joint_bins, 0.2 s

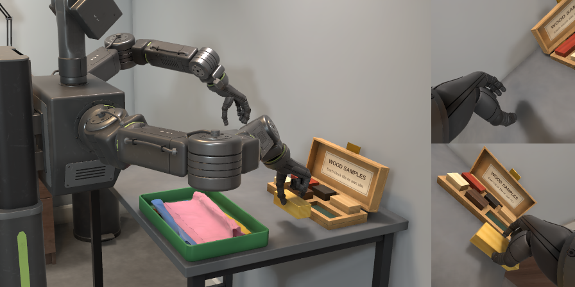R joints 116 79 -119 128 -122 61 -120, 473 -302 875, 4 0 -100, 100 -2 4, 19, tips 13 17 104, 13 61 105, 5 37 53, -9 35 47, -18 35 43. L joints 111 40 -102 106 72 -70 68, 562 121 953, 0 0 -100, -100 5 0, 47, tips 13 -10 104, 18 -69 105, 3 -69 105, -11 -69 102, -24 -71 92. Torso joints 594. Base. Camera -332 -1399 1412, 46 84 -29, 88 -47 2

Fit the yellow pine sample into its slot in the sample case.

122 111 131 109 132 121 128 12 128 128 128 128 128 128 128 128 128 128 129 127 128 128 128 128 128 128 128 128 128 128 149 128 128 128 128 128 128 128 128 128 128 128 128 128 128 128 128 128 128 128
